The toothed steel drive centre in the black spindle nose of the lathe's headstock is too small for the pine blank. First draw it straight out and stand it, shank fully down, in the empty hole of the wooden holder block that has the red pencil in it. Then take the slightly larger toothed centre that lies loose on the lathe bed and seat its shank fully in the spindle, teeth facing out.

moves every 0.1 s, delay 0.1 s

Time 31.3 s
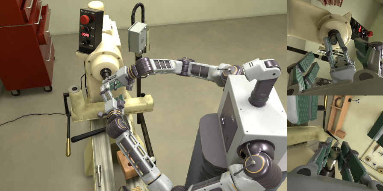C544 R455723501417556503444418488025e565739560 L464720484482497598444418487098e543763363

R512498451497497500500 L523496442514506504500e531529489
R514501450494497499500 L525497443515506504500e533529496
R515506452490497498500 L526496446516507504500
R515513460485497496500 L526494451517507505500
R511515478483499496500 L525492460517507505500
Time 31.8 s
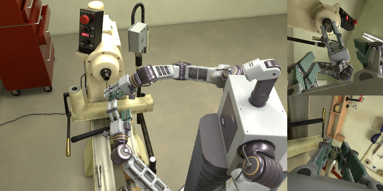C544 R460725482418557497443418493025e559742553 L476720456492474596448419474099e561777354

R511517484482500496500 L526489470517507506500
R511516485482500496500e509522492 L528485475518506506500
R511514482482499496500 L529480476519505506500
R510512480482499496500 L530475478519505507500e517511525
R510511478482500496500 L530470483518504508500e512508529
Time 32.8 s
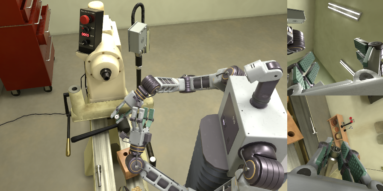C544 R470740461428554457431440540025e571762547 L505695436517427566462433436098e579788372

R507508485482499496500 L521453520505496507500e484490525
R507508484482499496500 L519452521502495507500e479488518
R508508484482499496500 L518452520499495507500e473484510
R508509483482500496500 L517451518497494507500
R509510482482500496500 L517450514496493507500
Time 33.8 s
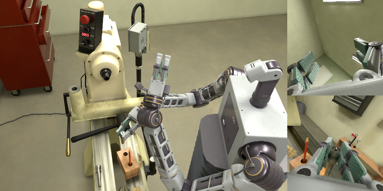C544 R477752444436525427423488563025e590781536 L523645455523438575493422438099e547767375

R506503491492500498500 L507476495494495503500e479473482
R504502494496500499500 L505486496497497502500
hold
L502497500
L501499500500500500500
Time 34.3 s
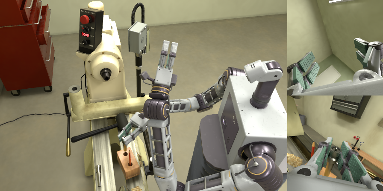C544 R479755440437518425423500564025e595785532 L527635453520447582502416446098e537755367

hold
R501499500 L502499499
R501502499499500500500
R501507499
R501513499
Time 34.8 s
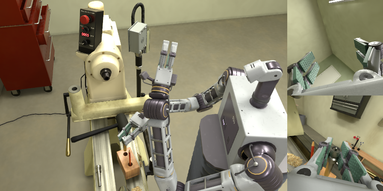C544 R479755440437518425423500564025e595785532 L526635453520447582502416446098e537755367

R501515500
R502516499
R502516499
R501520499
R501522500
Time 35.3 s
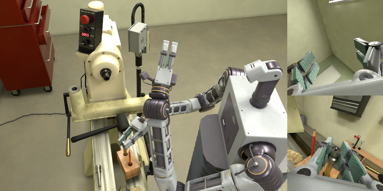C544 R479764440437517425423500564025e598785533 L526635453520447582502416446098e537755367

R501524500
R501523499
R501518499
R501511500
R502506500
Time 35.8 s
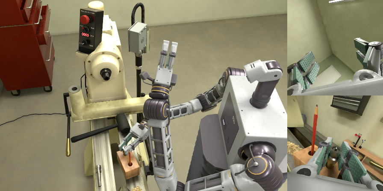C544 R479777440437517424423500564025e601785534 L526635453520447582502416446098e537755367

R502503499
R501501499
R501500499
hold
hold
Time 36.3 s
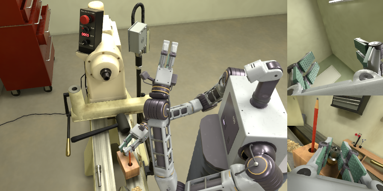C544 R479779440437517425423500564025e602785534 L527635453520447582502416446098e537755367

R501499499500500500524
hold
R501497499
R502495500 L502498499
R506488504
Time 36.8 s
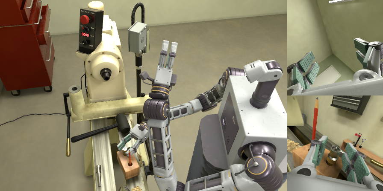C544 R479778440437517425423500564049e602785534 L526635453520447582502416446098e537755367

R510480509
R512473513500499500500e504496509
R510469514501498500503
R502470512504496500500
R491474508507494499500
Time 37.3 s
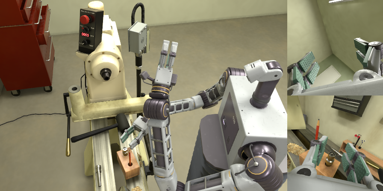C544 R483767446438518424422500563049e604784538 L527634453520447582502416446098e537755367

R478478504510491498500e458490497
R471482500512488498500e449492483
R469487497512487498500e446487484
R471493496513487498500e447479490
R472499495513487499500
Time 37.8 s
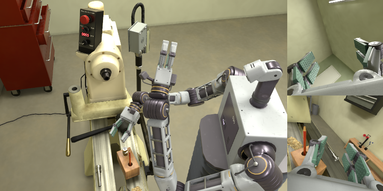C544 R470758447454535418412491546052e582778536 L526635453520447582502416446098e537755367

R472504494513487499500
R474512492514487498500
R475516490514488498500
R477520489514488499500
R479523489514488499500
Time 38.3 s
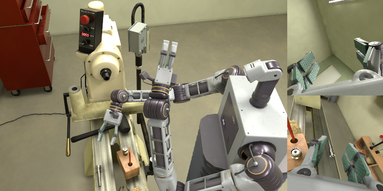C544 R455764443476556421403486520052e559764529 L526635453520447582502416446099e537755367

R482525488514488499500
R485526488515488499500
R488526488515488499500
R491525488514489499500
R494522489512490499500
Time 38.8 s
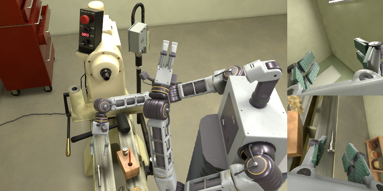C544 R446779436494575435401486493052e543750515 L526635453520447582502416446098e537755367

R496518492511492499500
R498511495508495500500
R500506497505497500500
R501502499
hold
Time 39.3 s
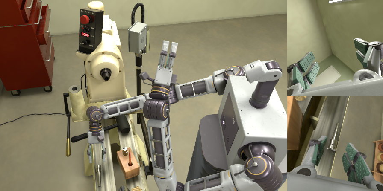C544 R444786432503584446403490479052e537741502 L526634453520447582502416446098e537755367

R502498501500500501500
hold
hold
hold
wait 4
R503503499500500500495
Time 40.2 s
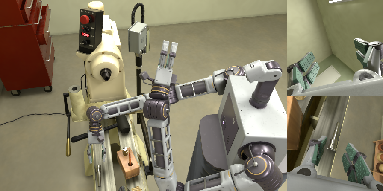C544 R444787432502584446403489479052e537741502 L526635453520447582502416446098e537755367

R503508497
R503515494
R504518491
R504519491
R503515492500500500500
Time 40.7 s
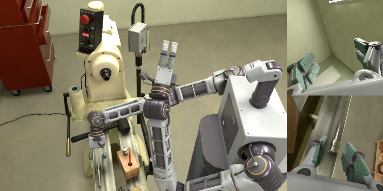C544 R445794429503584446403490479047e537742500 L526635453520447582502416446099e537755367

R502511494
R503507495
R502503498
R502499500
hold
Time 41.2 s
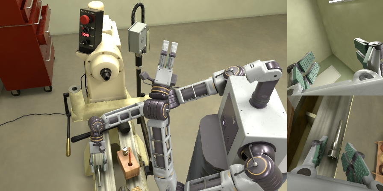C544 R445799427503584446403490479047e537743496 L526634453520447582502416446098e537755367

R502498501500500500460
R502498501500500500460
R502498500500500500460
R502498500500500500461
hold
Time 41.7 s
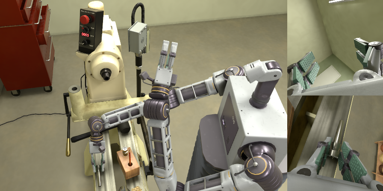C544 R445799427503584446403490479028e537743496 L526634453520447582502416446098e537755367

hold
hold
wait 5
R503493500
R504487501
R503477502500501500500
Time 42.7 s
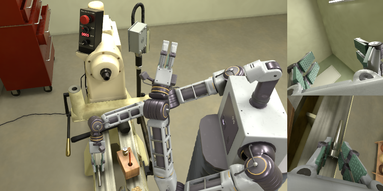C544 R445798427503584446403490479028e537743496 L526635453520447582502416446099e537755367

R501469503499502499500
R498466505497505496500e495489497
R493468508496508493500
R489472510494511491500
R486472511494513490500
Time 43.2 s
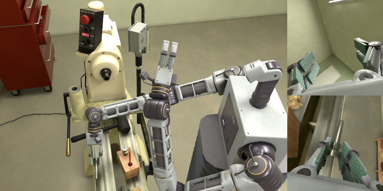C544 R443784430504582443401497488028e536740499 L527634453520447582502416446099e537755367

R485474512494515490500
R486473512494515490500
R487473513494515490500
R488473512494515491500
R490475512496516491500
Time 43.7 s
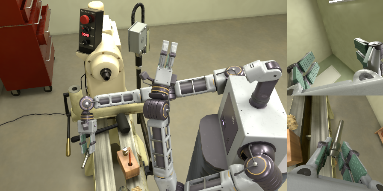C544 R433770435503574433402516514028e532727495 L526635453520447582502416446098e537755367

R491476511496516491500
R492476511497516491500
R493476511497517491500
R494477510497517492500
R495479511497517492500
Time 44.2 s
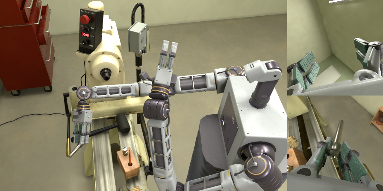C544 R426759441494571430415534541028e530719495 L526635453520447582502416446099e537755367

R496479510498517492500
R497479510499517492500
R498480509499517493500
R498481509500517493500
R498481509500517493500
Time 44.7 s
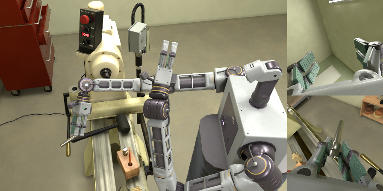C544 R422749446482571432438546564028e531723504 L526635453520447582502416446099e537755366

R499481508500518494500
R500483509500518495500
R501484509501518495500e502503506
R502484509501518495500
R504485508502518495500
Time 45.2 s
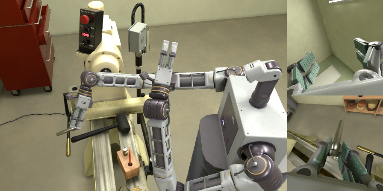C544 R421741451469575441468550581028e533725511 L526635453520447582502416446098e537755367

R504485508502518496500
R505485508502518497500
R507486509502519498500
R508487509502519498500
R509488509502518499500
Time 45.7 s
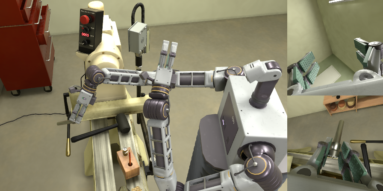C544 R422734456455579458500548588028e534726518 L526635453520447582502416446098e537755367

R510488509503518499500
R511489510503519500500
R512489509502519500500
R514490510502518501500e502503503
R515490510502518502500
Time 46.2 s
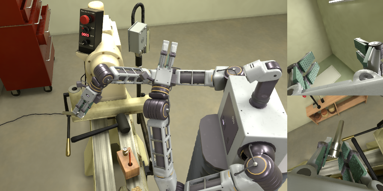C544 R427729461445581478531544584028e536726523 L526635453520447582502416446099e537755367

R516492510502519502500
R516493511502519502500
R517492511501518503500
R519492511501518504500
R520493512501518505500e503495511
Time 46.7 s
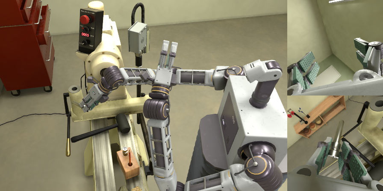C544 R435725468437578501556544570028e537728526 L526635453520447582502416446099e538755367

R520493512500518506500e503486516
R521493513499518506500e503480518
R522494514499518506500e504481517
R522494514499517506500e505480517
R523494514498517507500e505480515
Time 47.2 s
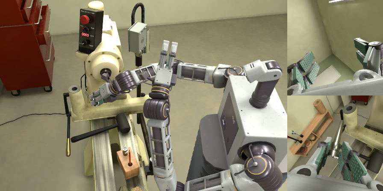C544 R445723475432570522570552548028e540722536 L526635453520447582502416446098e537755367

R524494514498517508500e506479515
R524495514498516509500e507480515
R523495515497515508500e506481512
R522496516497515507500e507485512
R517495516498512506500e506485510
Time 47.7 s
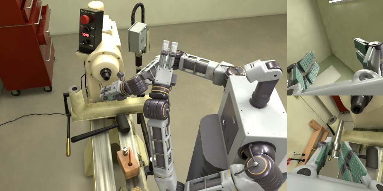C544 R457721483431561539572565524028e544711545 L527635453520447582502416446098e537755367

R511495516499509505500e506486509
R506499513e505494506
R502496508500502501500e503497504
R502498504
hold
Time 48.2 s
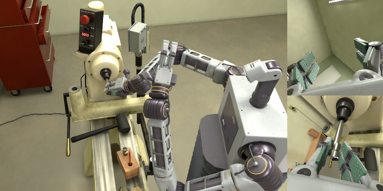C544 R461720490433558546570569515028e547706550 L526635453520447582502416446098e537755367

hold
hold
R501498499
hold
R501498499
R501498498
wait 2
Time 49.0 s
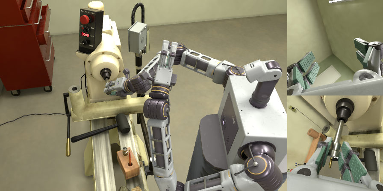C544 R460720490433558546571569515028e547706550 L526635453520447582502416446098e537755367

hold
R501498501501500500500
R500498503502500501500
R500498506
R500498508
R499498512
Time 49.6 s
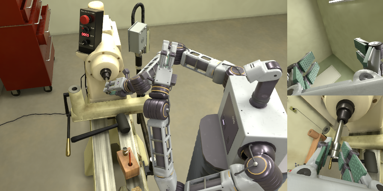C544 R460720492433557547570569516028e548706551 L526635453520447582502416446098e537755367

R498498517
R496498524501501500500
R494499530
R494499533
R495499532 L501499503
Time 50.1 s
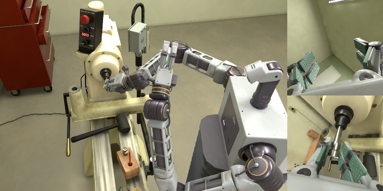C544 R459720499433558546571569516028e551706555 L527634452520447582502416445098e537755367

R495499528
R496498524
R497498520
R498498517
R498499514 L502499501
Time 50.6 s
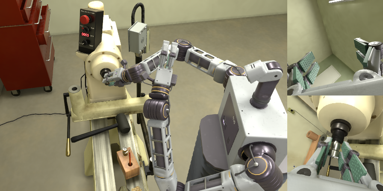C544 R457720509433558546571569516028e556707561 L526634453520447582502416446099e537755367

R498498514
hold
hold
hold
R498498512
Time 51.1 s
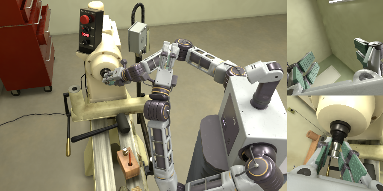C544 R456720510433558545571569516028e557707561 L527634452520447582502416445098e537755367

R499498510
R499498506e497497498
R500498501
R501498497
R502498494
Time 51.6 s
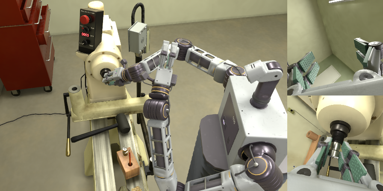C544 R456720510433558546571569516028e557706561 L526634453520447582502416446098e537755367

R503498492
R503498489
hold
R503498489
hold
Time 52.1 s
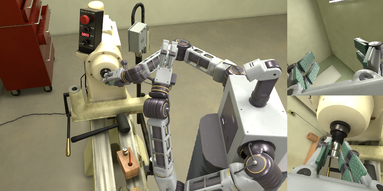C544 R456720510433557548570570516028e555706560 L526635454520447583502416446098e537755366

hold
R502498493
R501498496499498499528
R501499498499499500500
R501499498499499500500
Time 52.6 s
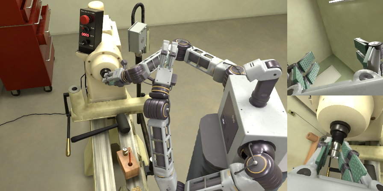C544 R456720510433557548570569516028e555706560 L527635453520447583502416446099e538755366

hold
R503498500
R510493491
R516488479
R520484469 L502498496
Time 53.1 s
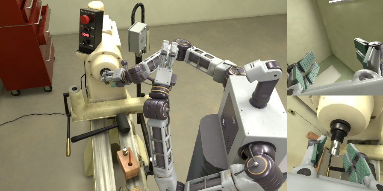C544 R458719508433557547570569516056e555706560 L526635454520447583502416446098e538755367

R521483465
R520484467e487486485
R517487473e490480487 L501499499
R513490481e492485489
R509493489e495492493
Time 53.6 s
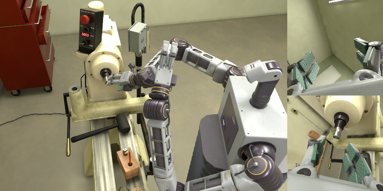C544 R468712492433557547570569516056e550701554 L526635453520447582502416446098e537755366

R505497495
hold
R501498499 L502498499
hold
hold
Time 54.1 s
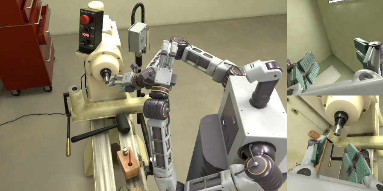C544 R470711490433557547570569516056e549698552 L526635453520447582502416446099e537755367

hold
hold
hold
hold
hold
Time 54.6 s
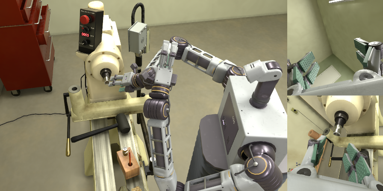C544 R470711490433557547570569516056e549698552 L526635453520447582502416446098e537755366

hold
hold
hold
hold
hold
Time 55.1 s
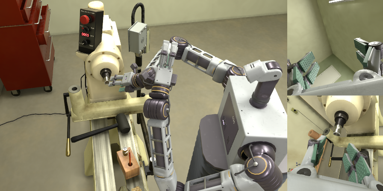C544 R470711490433557547570569516056e549698552 L526635453520447582502416446098e537755366

done
